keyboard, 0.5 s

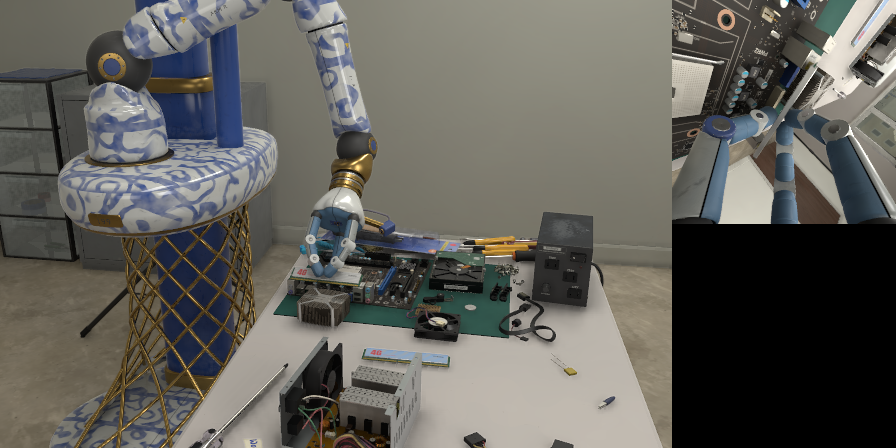R -24 451 1057, -23 64 -73, -19 -77 -61, 6, tips 0 -16 147, 8 5 147, -6 5 148. Camera 497, 0 33 94, 100 1 0

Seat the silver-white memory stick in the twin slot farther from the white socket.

> d13 r21 w27 i13 e1 l2 x5 thumb 0 14 -7 index -14 -9 -11 middle 17 -9 -12
